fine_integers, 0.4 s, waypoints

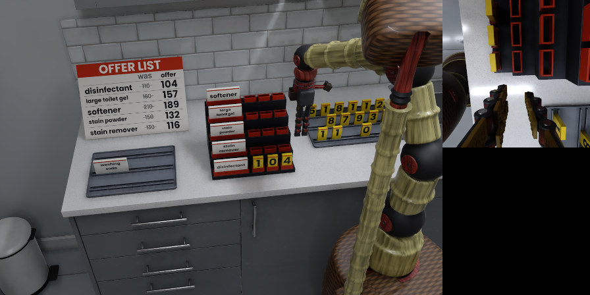R 513 10 163, 1 0 -100, 94 -34 1, 26. Base. Camera -540 814 1142, 70 -33 -63, -45 -89 -3
51342,1048,16265,25732,17971,150,2615,0,0,0

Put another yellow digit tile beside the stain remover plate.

55535,-10203,15014,25696,17930,82,2614,1,2,0
